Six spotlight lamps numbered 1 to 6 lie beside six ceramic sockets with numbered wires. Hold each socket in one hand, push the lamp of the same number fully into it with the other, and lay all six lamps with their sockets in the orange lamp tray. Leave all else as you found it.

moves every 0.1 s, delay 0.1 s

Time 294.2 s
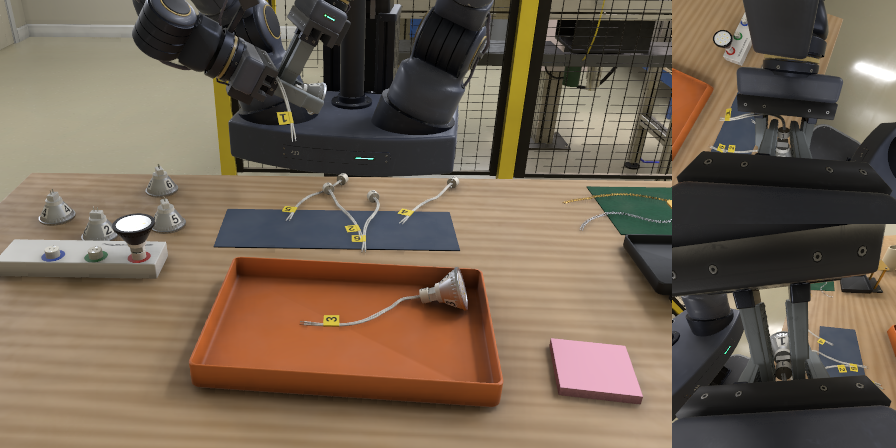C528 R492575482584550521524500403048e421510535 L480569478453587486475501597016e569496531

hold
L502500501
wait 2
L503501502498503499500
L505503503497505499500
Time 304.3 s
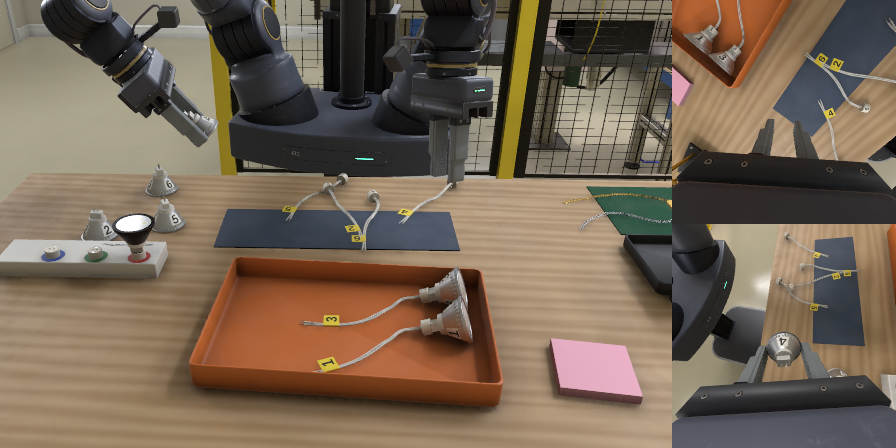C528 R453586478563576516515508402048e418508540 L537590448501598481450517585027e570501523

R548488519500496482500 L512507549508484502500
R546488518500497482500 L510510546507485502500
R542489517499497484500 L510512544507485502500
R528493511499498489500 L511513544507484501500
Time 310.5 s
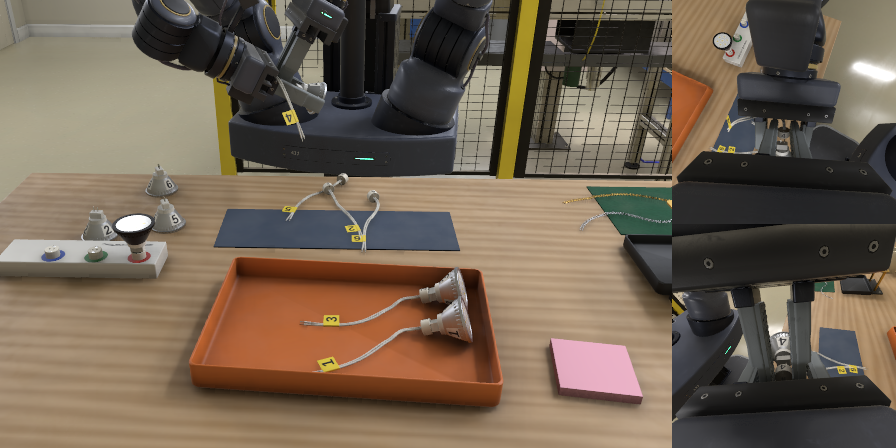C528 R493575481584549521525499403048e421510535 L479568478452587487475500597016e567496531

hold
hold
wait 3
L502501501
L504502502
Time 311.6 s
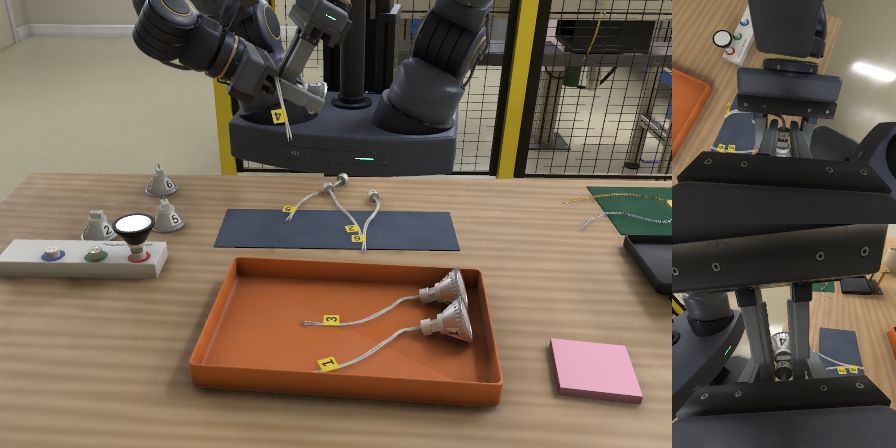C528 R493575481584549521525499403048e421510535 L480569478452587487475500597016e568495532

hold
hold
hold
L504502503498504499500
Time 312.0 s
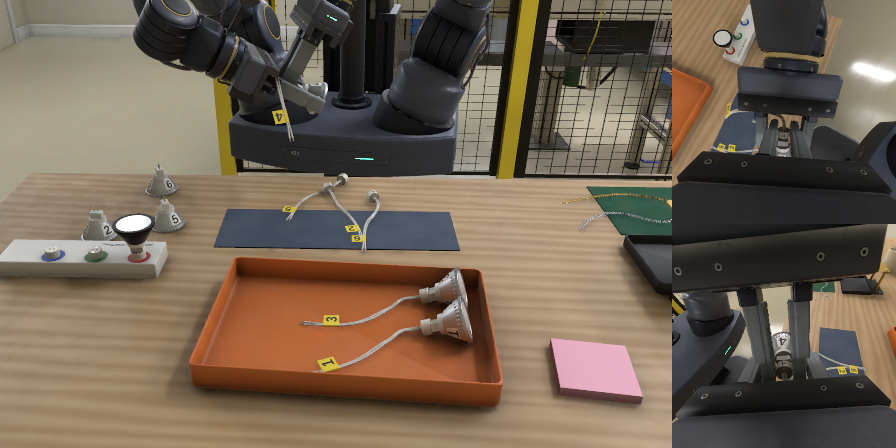C528 R493575481584549522525499403048e421511535 L481569478452587487475500597016e568495532

L506503503497505499500
L507504502502498499500
L506503501506491500500
L506503502502498499500
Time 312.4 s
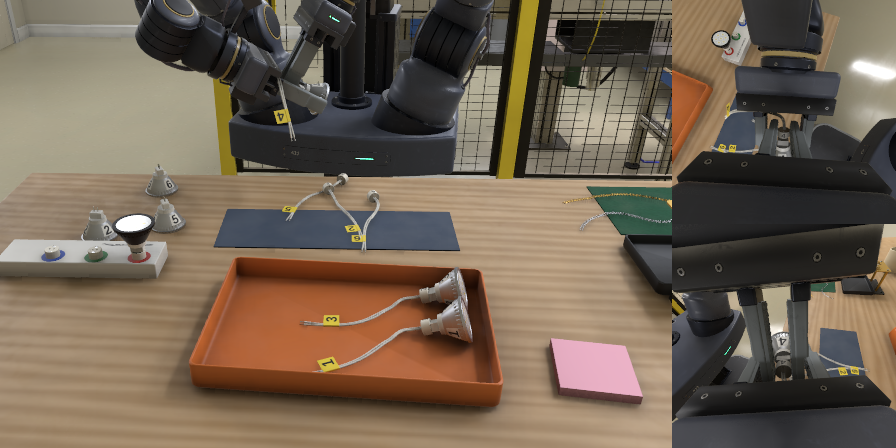C528 R494575482584549522525500403048e421511535 L481569479452587487475500597016e569495533

L505503503496507498500
L505503502499502498500
L505503501505492499500
L505504501502498499500
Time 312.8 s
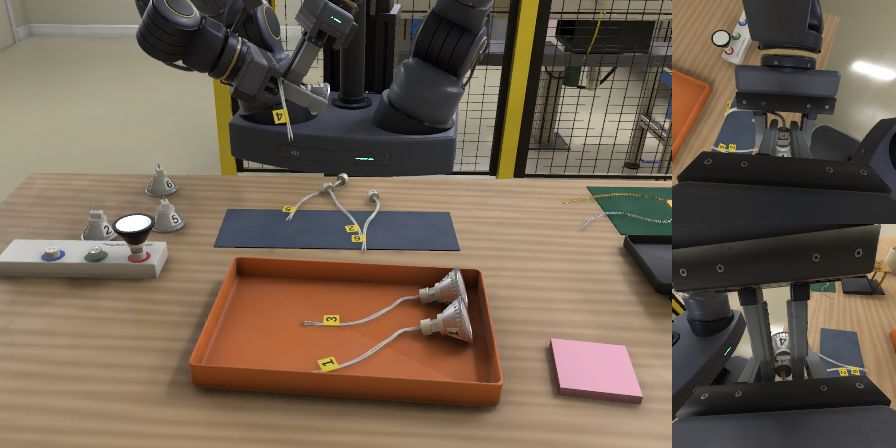C528 R494576482584549522525500403048e421511535 L482570479451586487475500597016e569495533

L505504502496507497500
L506503502499502498500
L506503501505493499500
L506504502502498498500
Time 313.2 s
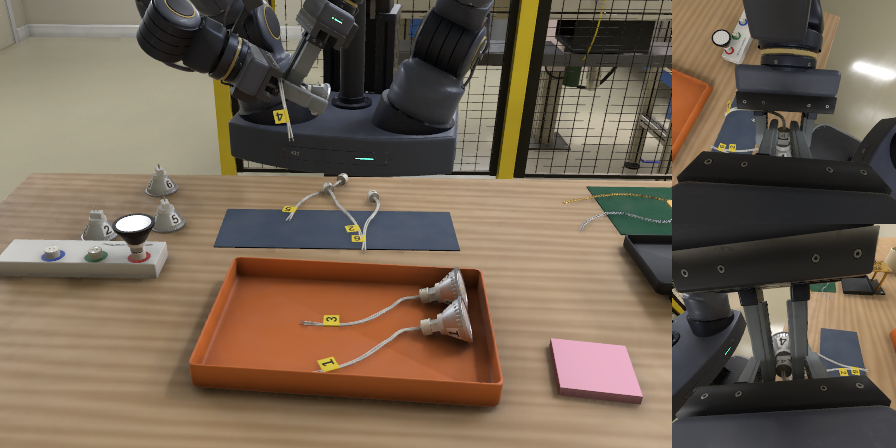C528 R494576482584549522525500403048e421511535 L482570479451586487475501597016e569495533

L505504502497506497500
L505504502500501498500
L506503501505493499500
L505503501503496499500
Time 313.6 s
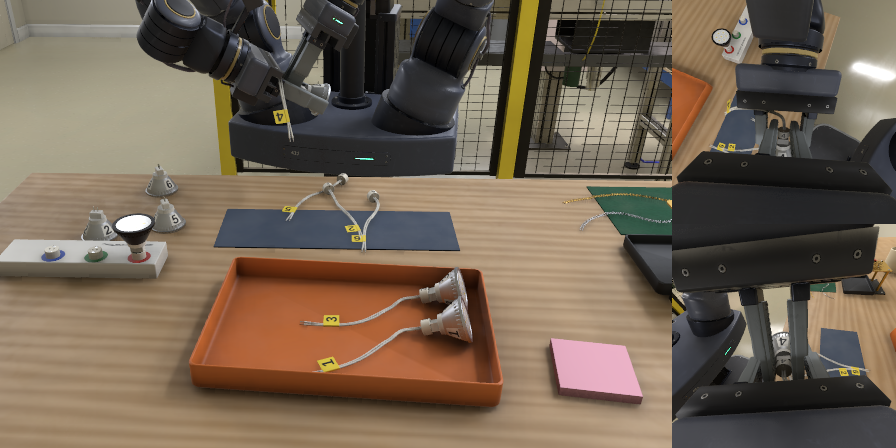C528 R494576482584549522526500403048e421511535 L482570479451586487475500597016e570495533

L504503502498503498500
L502501501
L500500500500501498500
L498499500
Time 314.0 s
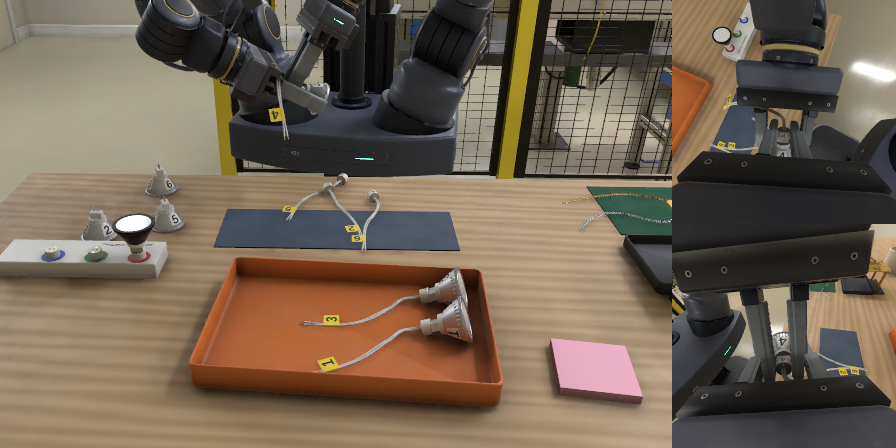C528 R493575482584549522525499403048e421511535 L482570479452587487475501597016e569495533

L497498500
L498498500
hold
hold
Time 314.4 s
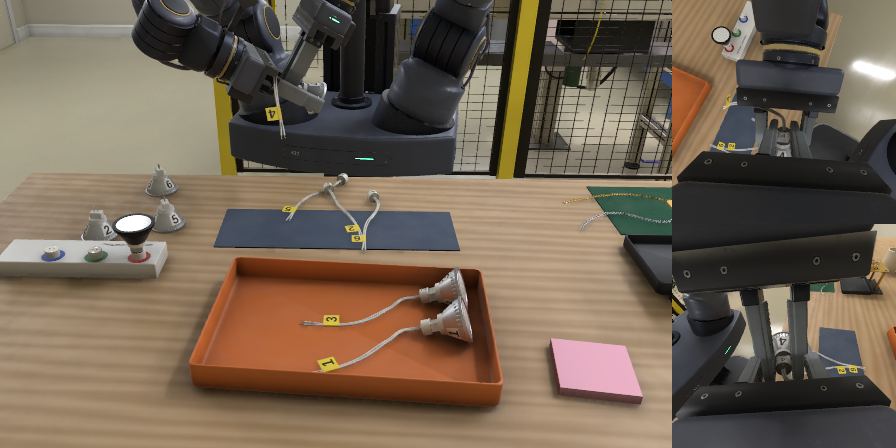C528 R493575481584549521525499403048e421510535 L481570478453587488475500597016e568495532

R501500502500500500516
hold
hold
hold
hold
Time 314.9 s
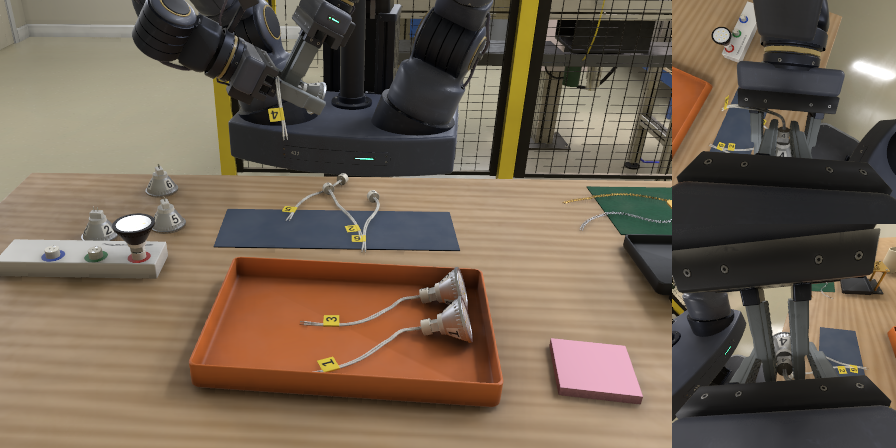C528 R493575481584549522525500403062e421510535 L481570478453587488475500597016e568495532

hold
R498499500 L502499501
R486497500500500501500 L511495502
R474496498500501502500 L521491500499500499500
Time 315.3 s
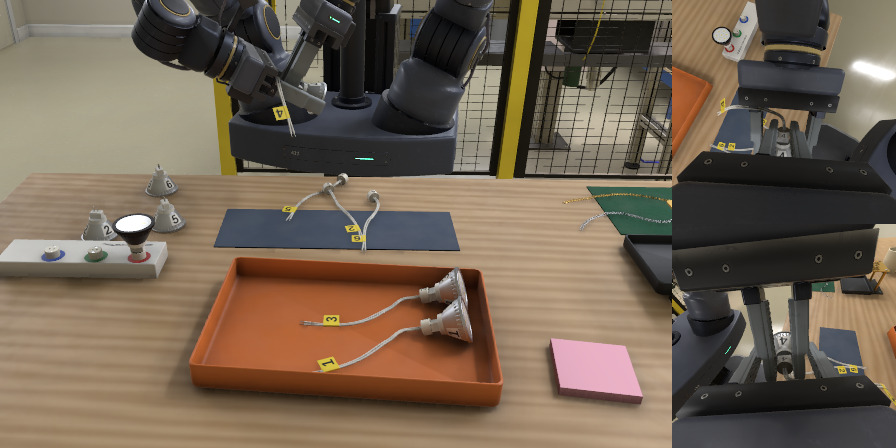C528 R492575481584549522525500403064e421510535 L482569478453587488475500597016e568495532

R471498495502502506500 L524492486498502495500
R473503491504504510500 L523497469497504490500
R476508488505506514500 L522501453497506487500
R477510487505507517500 L520502448496506486500
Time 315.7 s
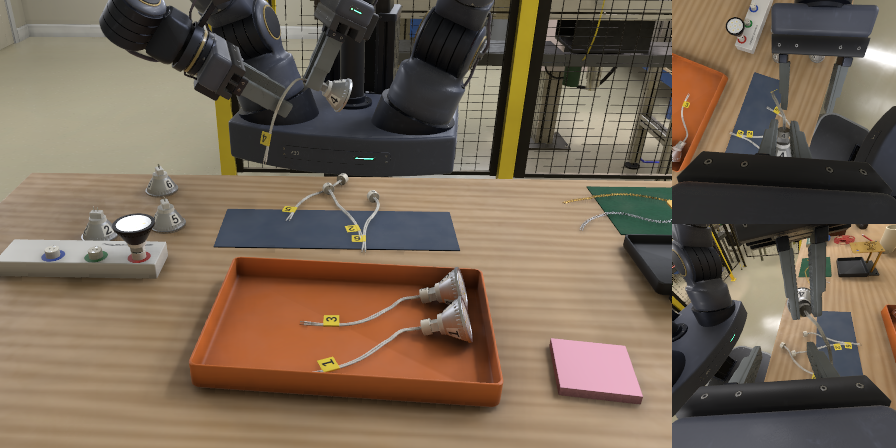C528 R480575478579557520520506402064e420510537 L492567470460591487479505598016e570496533

R478511487505508518500 L520502446496506485500
R478511486505509518500 L520503445496506485500
R478510486504509517500 L519505448496507486500
R477510486504509517500 L520507448496507485500
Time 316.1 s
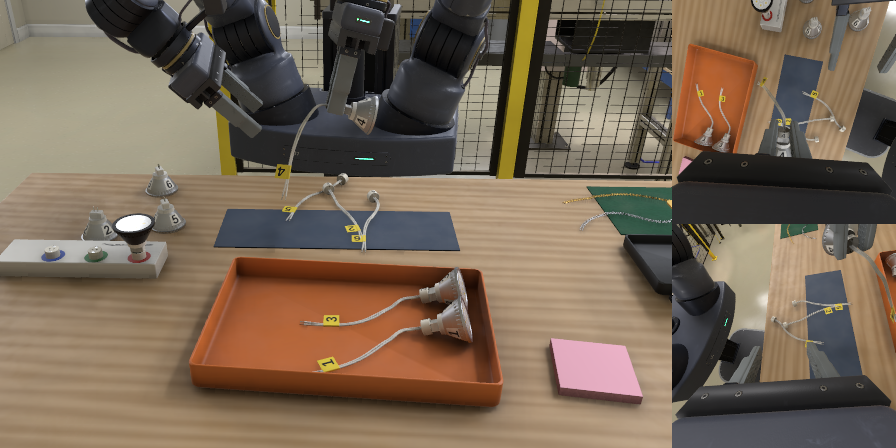C528 R470580472565574516506517402064e424508536 L500569446479597485491513599016e562502518

R477510486503510517500 L519509449497506485500
R477510486502511517500 L518511450498506486500
R477510486502511517500 L518513450498507486500
R478510487501511517500 L517512454498506487500
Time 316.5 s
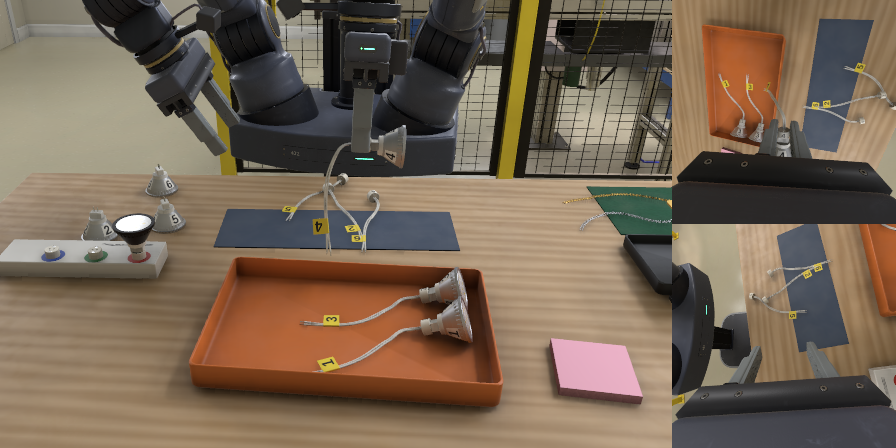C528 R460585466547587512486520403064e428508534 L508573425498599484504516599016e551513504

R479510487500511516500 L510508472498504492500
R479509487500511515500
R480510489500510515500
R481511489499510514500
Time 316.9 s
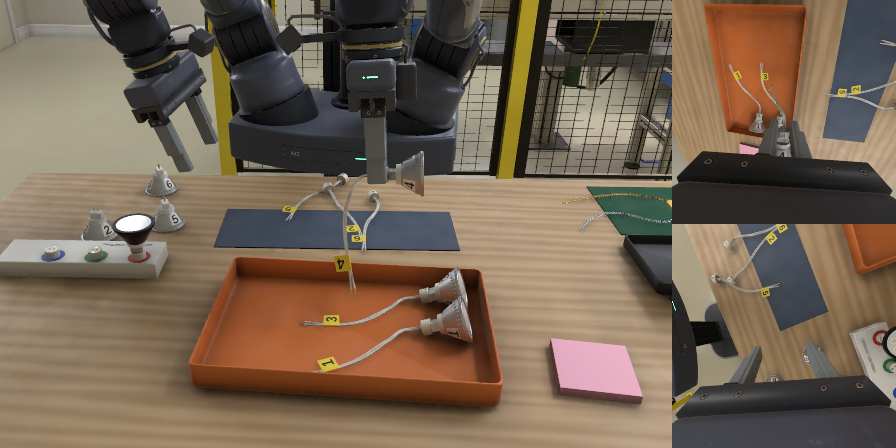C528 R451589460528596507467516407064e433508531 L511576415506598482510518598016e542524496

R481512488498511514500 L500499501
R482511489498511513500
R483511490498510513500
R483510490497510513500
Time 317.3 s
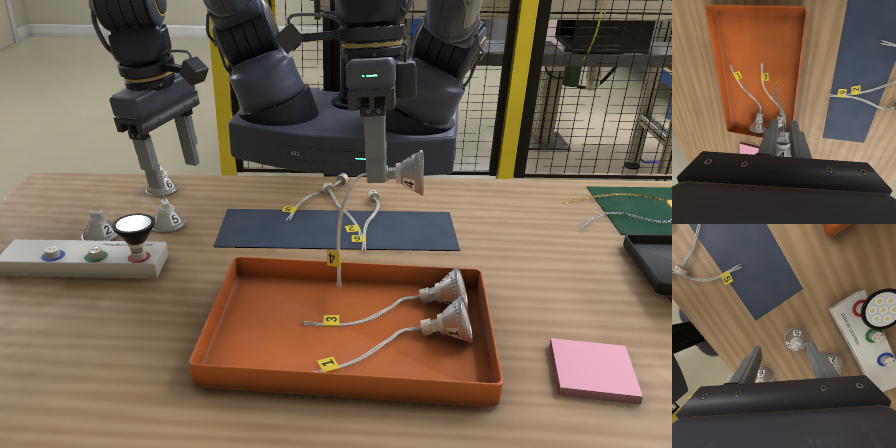C528 R443594455509600502450506414064e438509528 L511576415506598482510518598016e542524496

R489506494498506508500
R496501499499502503500
hold
hold
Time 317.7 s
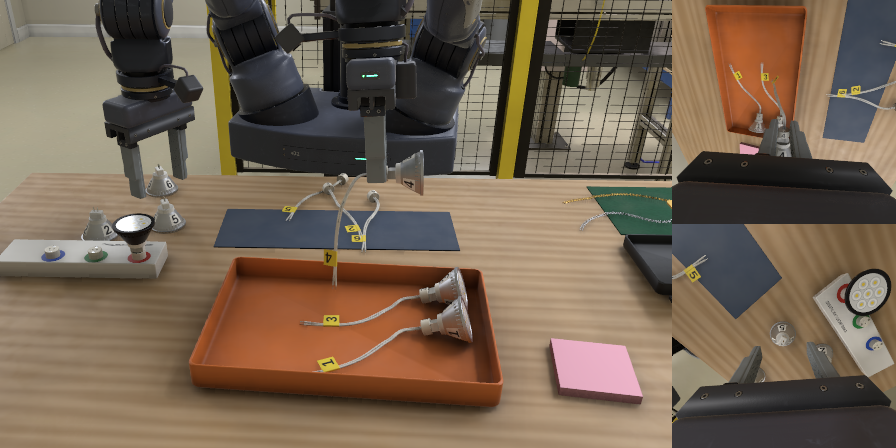C528 R439597453499600500443499418064e442510527 L511576415506598482510518598016e542524496

hold
hold
hold
hold
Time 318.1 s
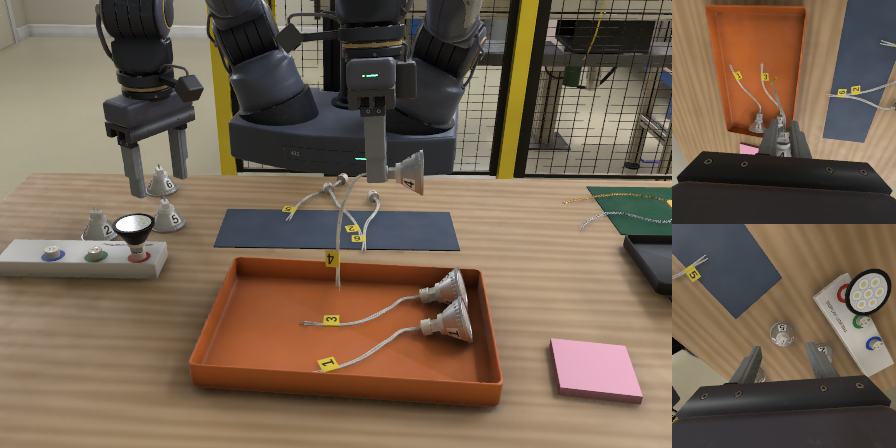C528 R439597453499600500444499417064e442510527 L511576415506598482510518598016e542524496

hold
hold
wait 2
R500500501500492500500
R500501500500484500500
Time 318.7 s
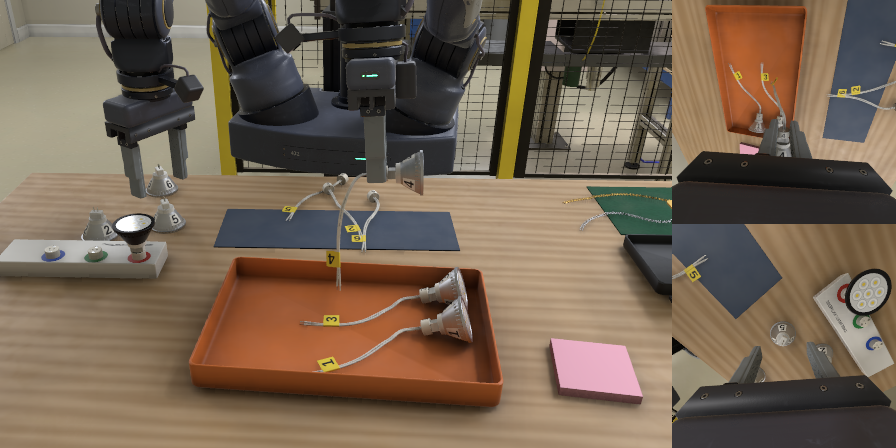C528 R439597453499600500444499417064e442510527 L511576415506598482510518598016e542524496

R500501500500481500500
R501500501500480500500
R501500501500480500500
R500500501500480500500
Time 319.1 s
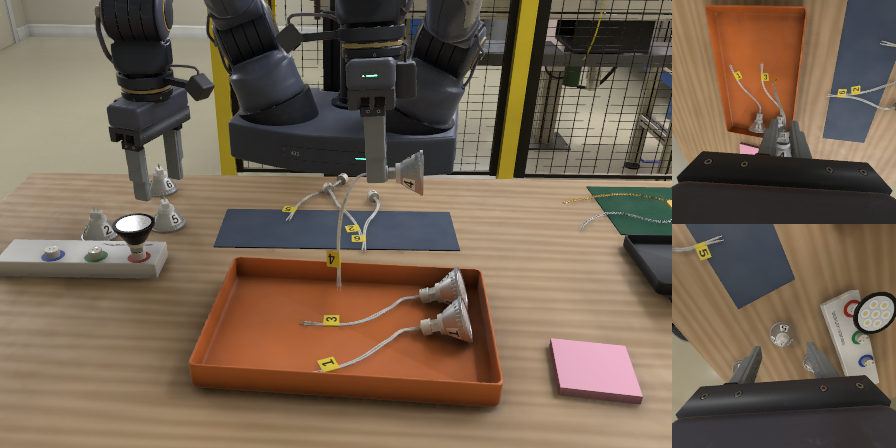C528 R439597452499600500466500406064e440510526 L511576415506598482510518598016e542524496

R500500500500480500500
R500500500500480500500
R500500500500480500500
R500500501500480500500 L500503500
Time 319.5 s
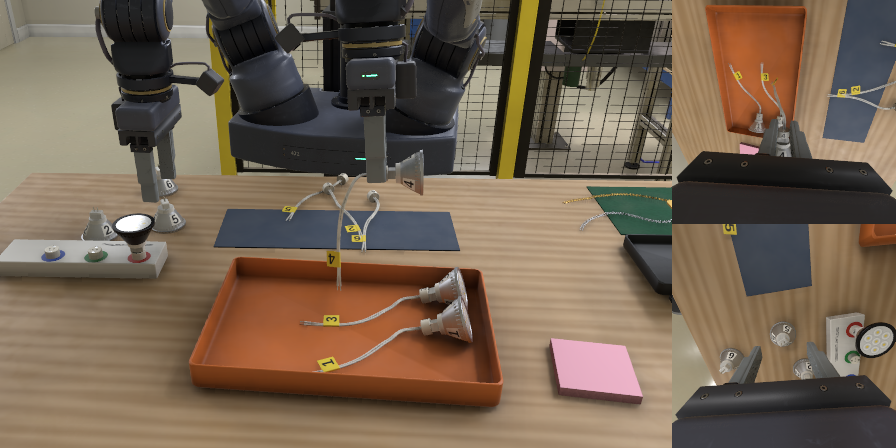C528 R439597452499600500492500400064e438511526 L511576415506598482510518598016e542524496

R500500501500480500500 L498522495
R501502501500481500500 L496543490
R500510500500485500500 L495550489
R500519500500489500500 L496545490
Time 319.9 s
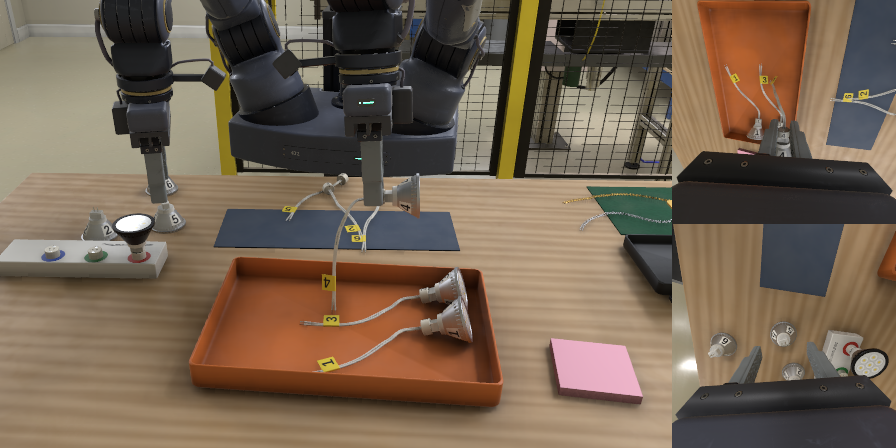C528 R439598452500600500524500403064e436512526 L510585412506598482510517598016e542528493

R500525501500494500500 L496535492
R501525501 L497528493
R500521501e495509492 L498524494
R500516502e495508494 L499520495
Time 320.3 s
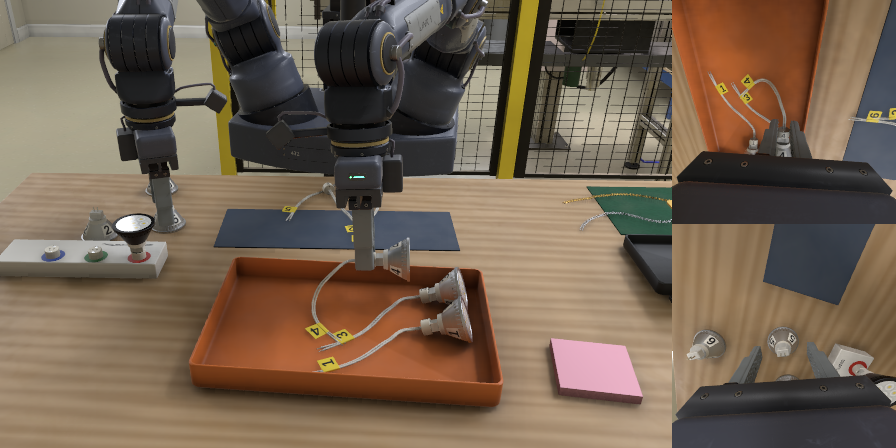C528 R439608452500600500535500406064e435515523 L508601408506598482510518598016e539536489

R500508501e498505496 L499512497
L500503500
L500499501500501501500
R500500501500500500460 L501500502500501501511
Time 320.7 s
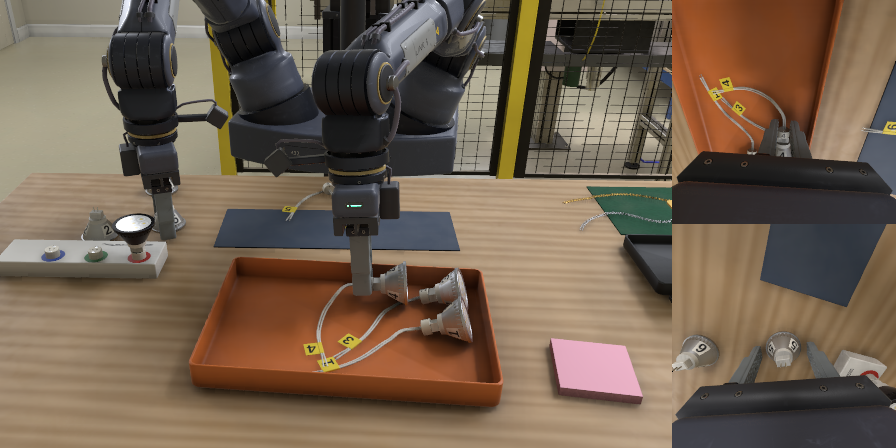C528 R439612452500600500534500406064e434517522 L508607406506598482510518598016e538540488

R500500501499500500460 L501500501500500500500
R500500501499500500460
R500501501500500500500
hold
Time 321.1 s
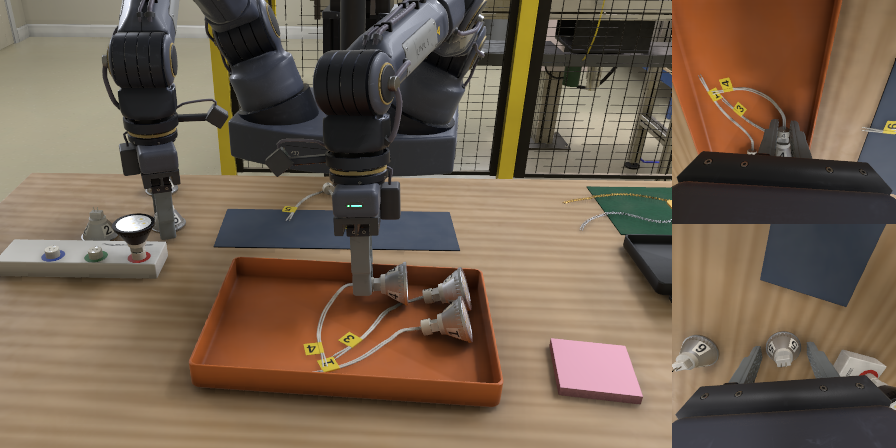C528 R439612452500600499534499406064e434516522 L508607406506598482511518598020e538540488

R501501501500500500460
R501500500500500500490
R501500500500500500490
R501498501500500499490 L500496502
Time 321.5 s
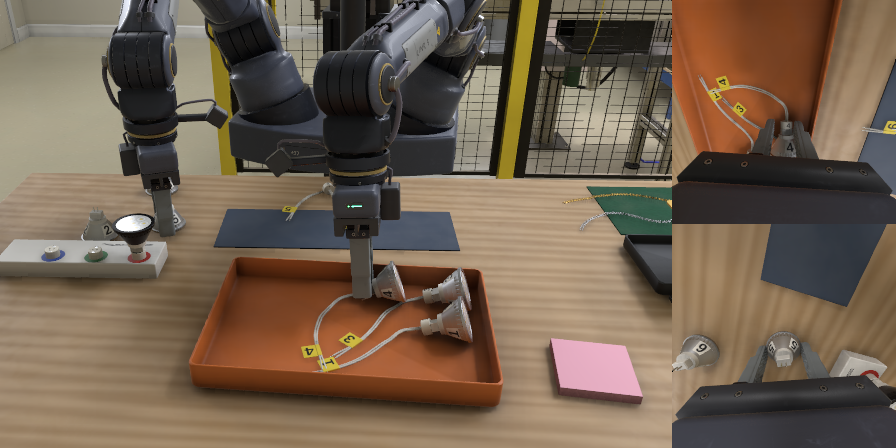C528 R439612452500600500535500406048e434517522 L508607406506598482511518598027e538540488

R502483502500500498500 L500480504
R504467504501500495500 L499463507500499500500
R509462509503501489500 L498459513500497501500
R513469514505502484500 L498469521501493502500
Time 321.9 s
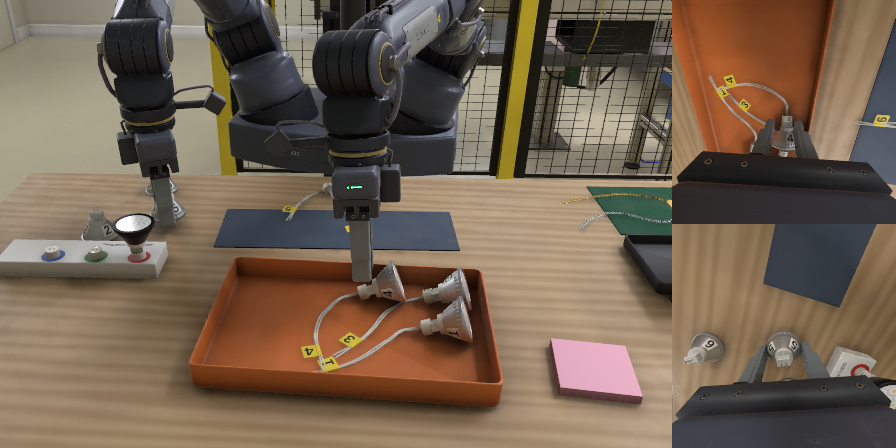C528 R440605453503600500535499406048e433514524 L508600407506598482510518598027e538537489

R517476517505502482500 L497481531501488503500
R519479520505502481500 L497490541502484503500e518466519
R520483523506502481500 L497496546502482504500
R522485524506501481500 L497497548502481504500
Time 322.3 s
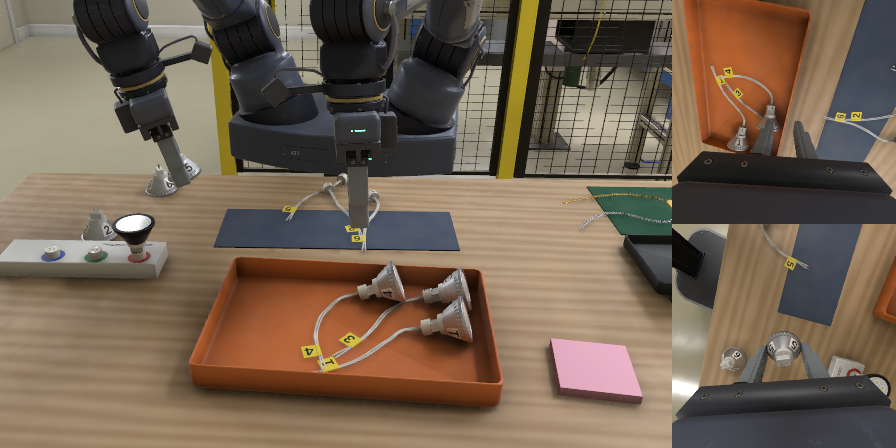C528 R447594459528596506531497405048e427512530 L506591419505599484494516598027e544523496

R523488525506501481500 L497497548503481503500
R523488525506502481500 L496497548503480503500
R522488525506502481500 L497498548503480503500
R523487526506501481500 L497498549503480504503
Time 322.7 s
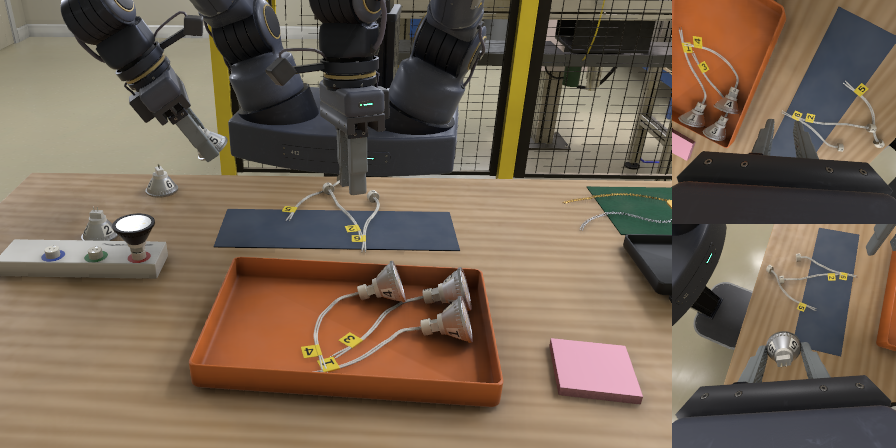C528 R456589469553584513528497404048e421511535 L505590439504599488466513593027e549511507

R522487526506501481500 L497500547503481503500
R522486526507501481500 L497502546503481502500
R522486525507501481500 L496505545503481502500
R520487522506501483500 L497507542503482502500
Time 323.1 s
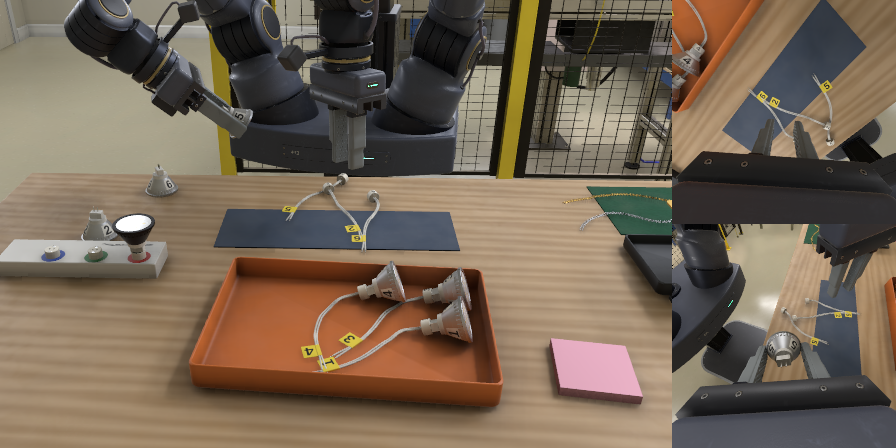C528 R465583480574564519526498403048e416510539 L504590459503600492440508580031e552502517

R512491515504501489500 L498510541503483502500
R504496506 L497511540503483502500
R501499501 L497513539503483502500
L498513536503484501500
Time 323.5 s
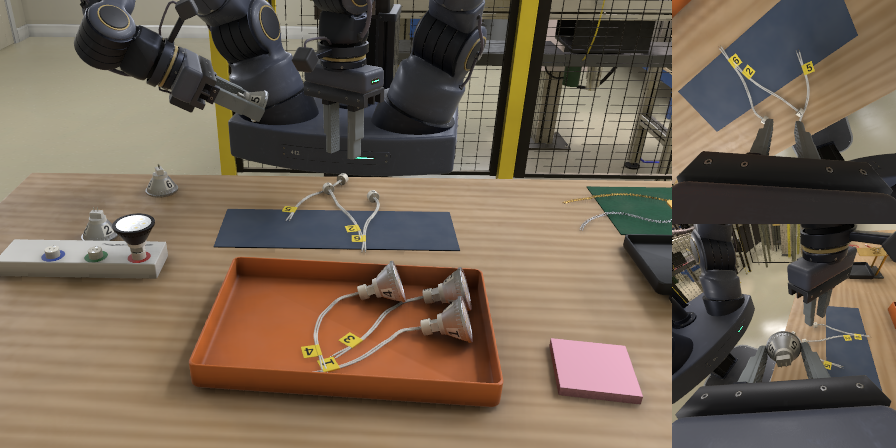C528 R471580486584550521525500403048e413511541 L502594476501600497421503562030e553498524

L499507523502490500500
L500502509
hold
hold
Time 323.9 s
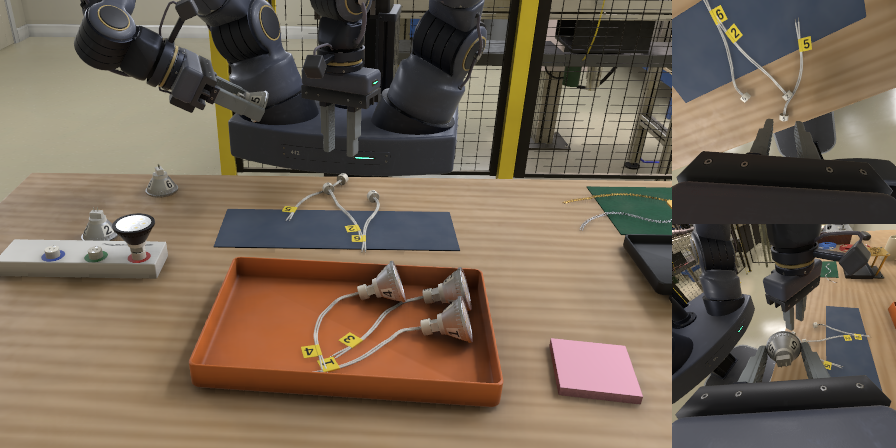C528 R471580486584550521525500403048e413511541 L501598486501600499413501549030e553496527

L500515501500499501500
L500530501
L501529500500499500500
L501518500
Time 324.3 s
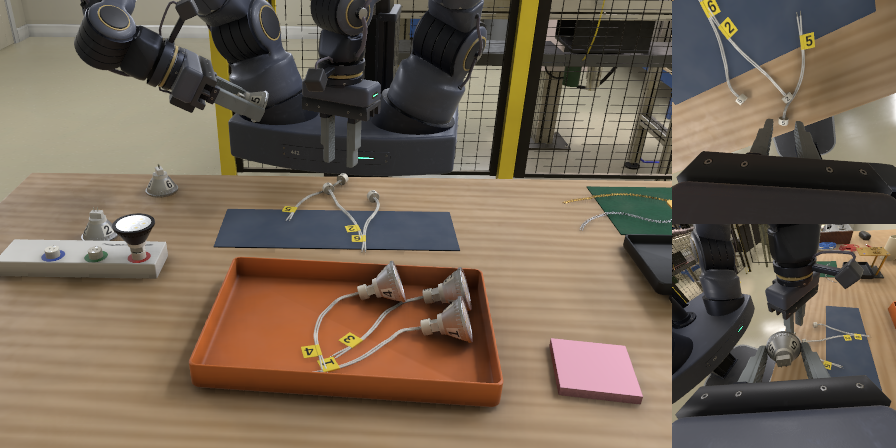C528 R471580486584550521525500403048e413511541 L501604486500600500412500548030e551498524

L500512501
L500510501
L501506501
L501502501
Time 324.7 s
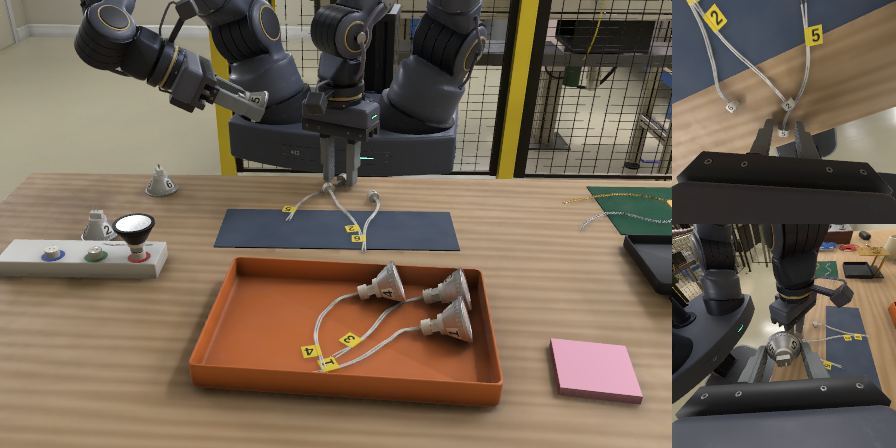C528 R471580486584550521525500403048e413511541 L501611486500600500412500548030e548499521

hold
L500499501500500500470
hold
hold
hold
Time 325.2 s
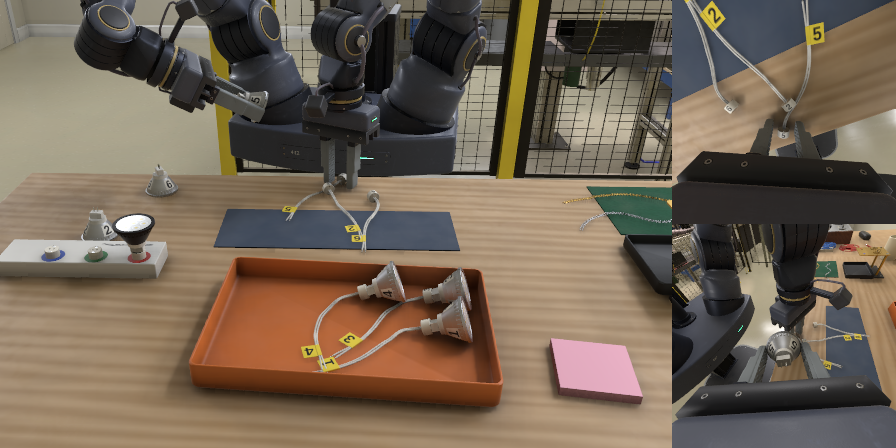C528 R471580486584550521525500403048e413511541 L501611486500600500412500548026e548500521

L501500500
hold
L501497500
L500484500500502501500
L499470500499504502500
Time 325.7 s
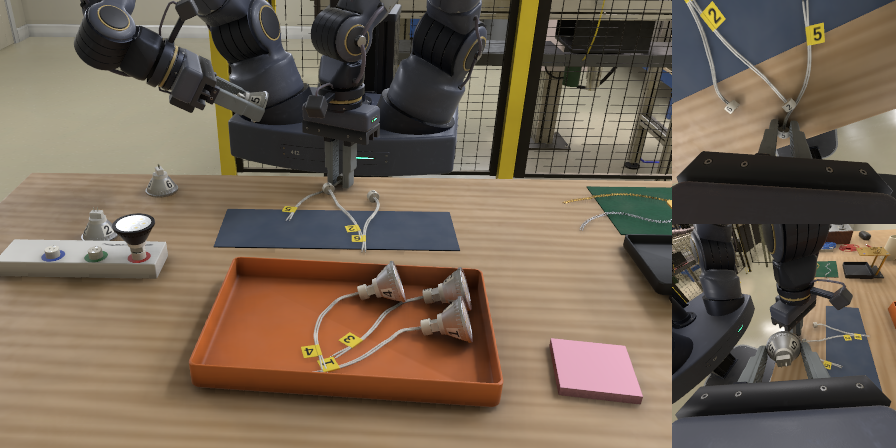C528 R471580486584550521525500403048e413511541 L502611486500600500412500548016e548500521

L497463498498508505500
L496463496496513508500
L495462494495516509500
L494463493495517509500
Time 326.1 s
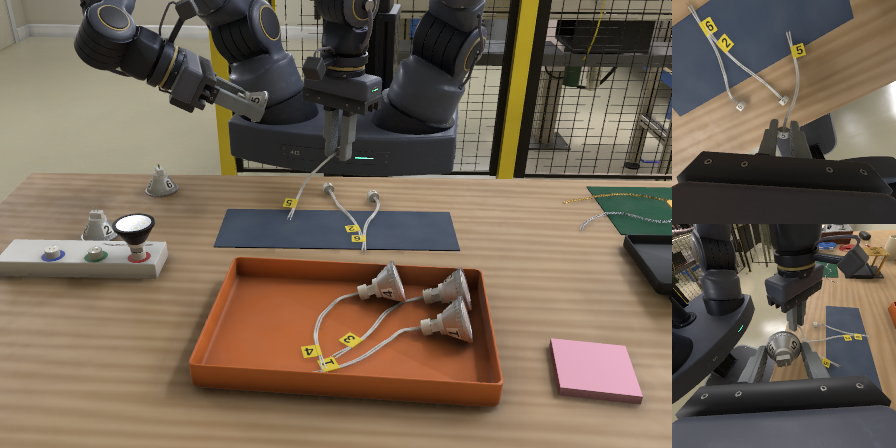C528 R471580486584550521525500403048e413511541 L500597485493600497419496558016e556496527

L492464491494517509500
R502499501 L491465489493517509500
R511499504 L490466487492516509500
R520500507501500500500 L489467485492516508500
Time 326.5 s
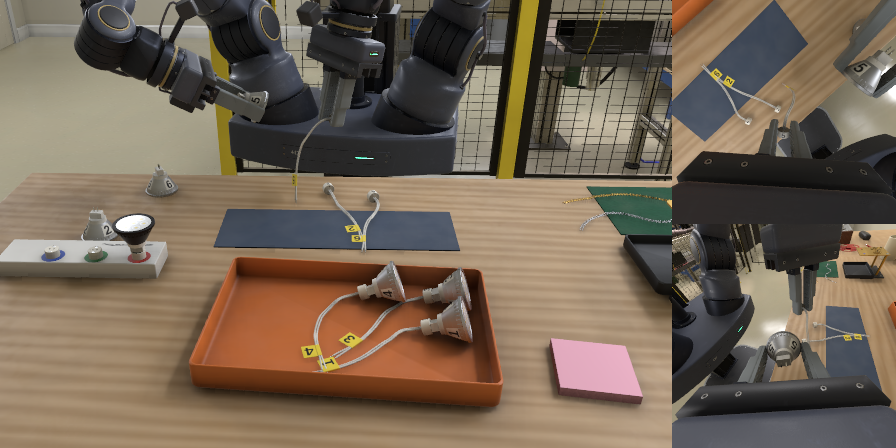C528 R471580486584550521525500403048e413511541 L497582481479597492436493577016e565494533

R525500508 L488467482492516508500
R525499507501501500500 L487469481491516508500
R524499506501501500500 L486471483491515508500
R523499505501501500500 L486474487491513507500
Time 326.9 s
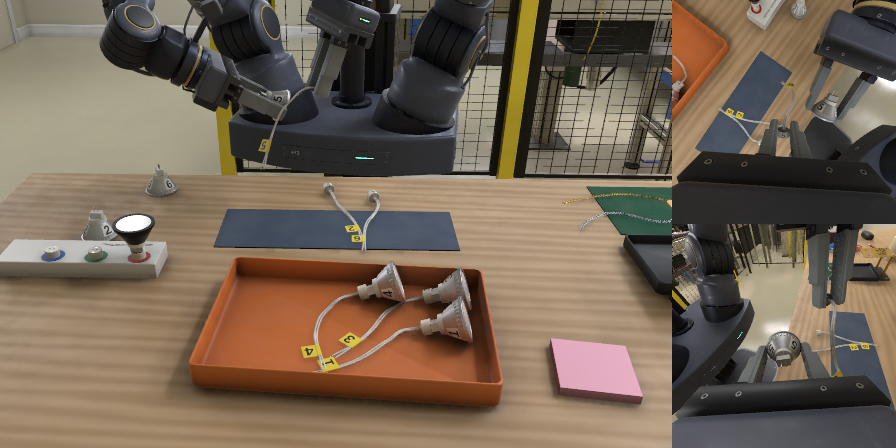C528 R480580488584550522524501403048e416509541 L492569474465593487457496590016e568495533

R519500499 L488481495493510505500
R515500493501500500500 L488487505494507504500
R511499487 L489495515497504503500
R508498484 L490501520
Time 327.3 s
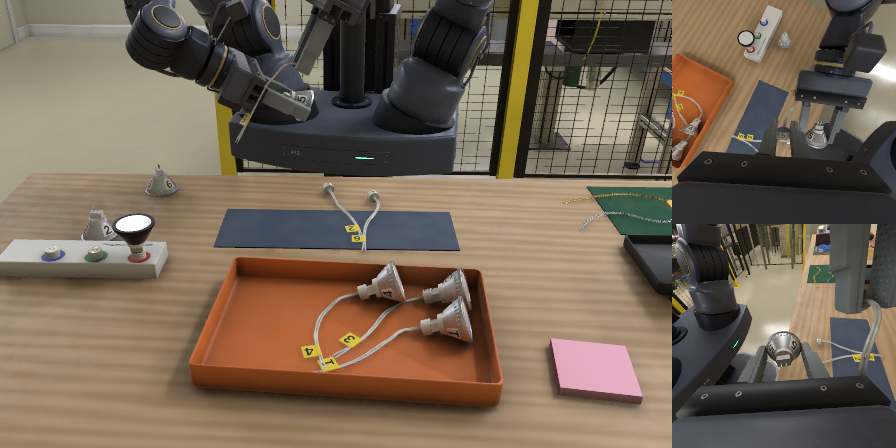C528 R488580488584550522523503403048e418510538 L486560471456588484471503596016e569495533

R506497486 L491505518
R505495490 L491508514
R505492495 L492510508
R504491499 L493511503
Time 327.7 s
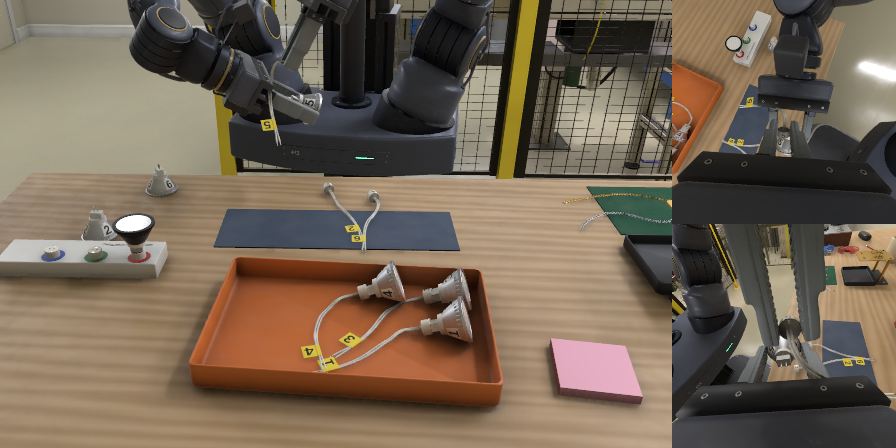C528 R491579482584550522524503403048e420512534 L482562478454587484473503596016e569494535

R504491502 L494512500
R504491502 L495511499499500500500
R503493502 L497507500
hold
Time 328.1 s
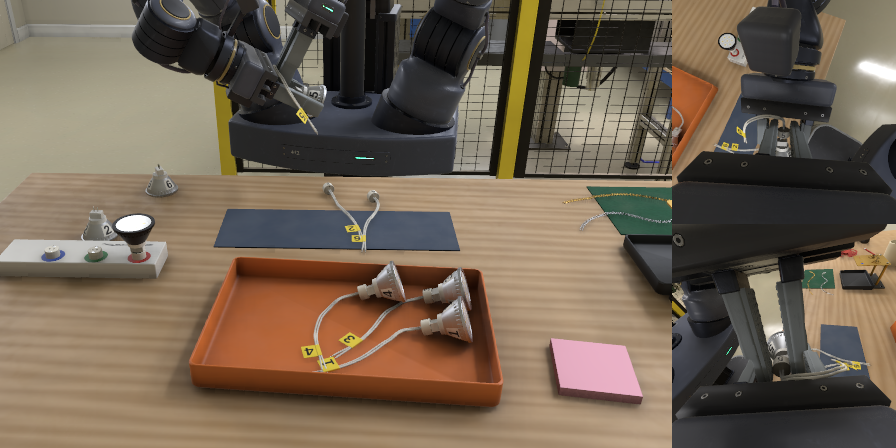C528 R493576481584550522523503403048e421511535 L479567478454587484473504596016e567495533

L500500501
hold
hold
hold
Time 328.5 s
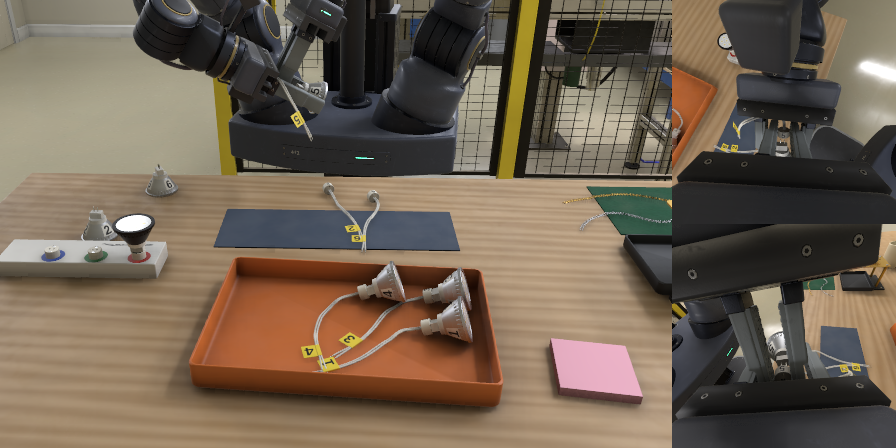C528 R493575481584550522523503403048e421510535 L479568478454587483473504596016e566495533

hold
hold
hold
hold
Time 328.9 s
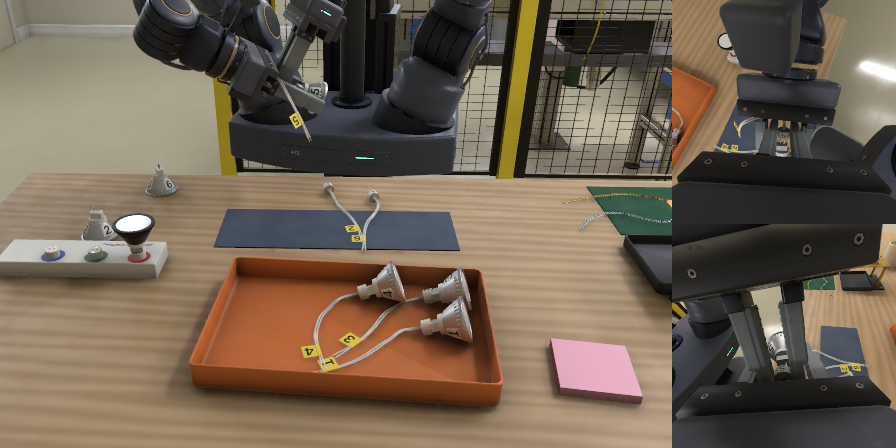C528 R493575481584550522523503403048e421510535 L479568478454587483473504596016e566495533

hold
L502500501
L505501502
L505501502
L503501502
L503500501
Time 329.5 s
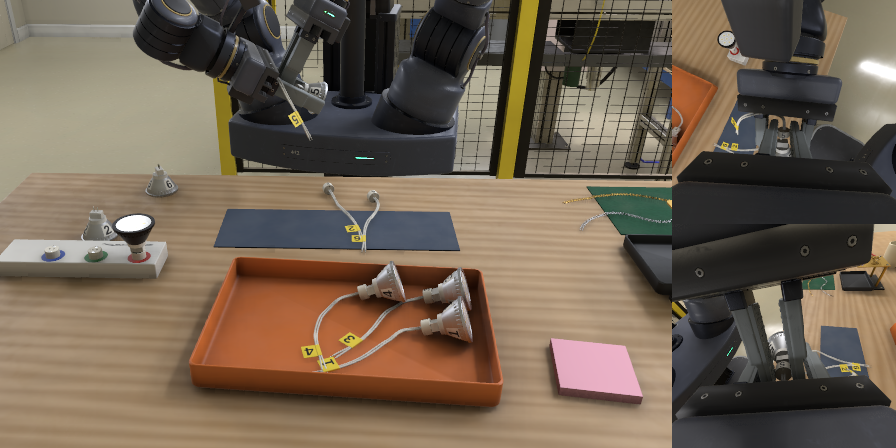C528 R493575481584550522523503403048e421510535 L480568478454587483473504596016e567495533

L503501501
hold
hold
hold
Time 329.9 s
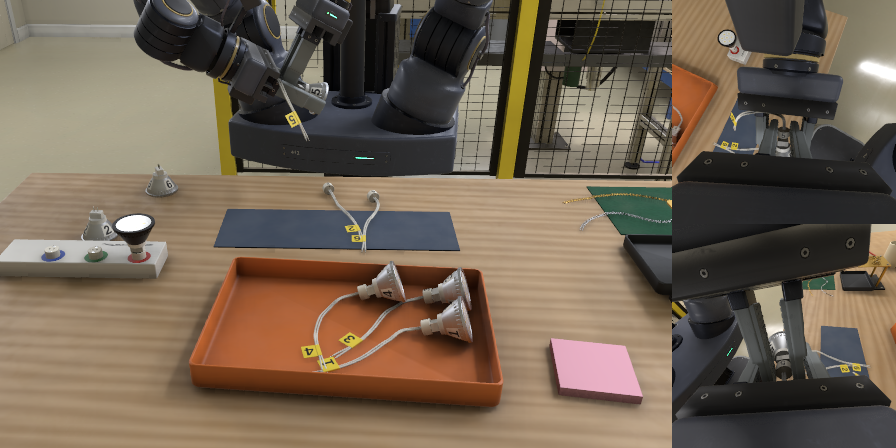C528 R493575482584550522524503403048e421510535 L481569478454587483473504596016e568495533

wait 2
L503501503498504499500
L506502503497505498500
L507503502502498500500
L507503501506491501500
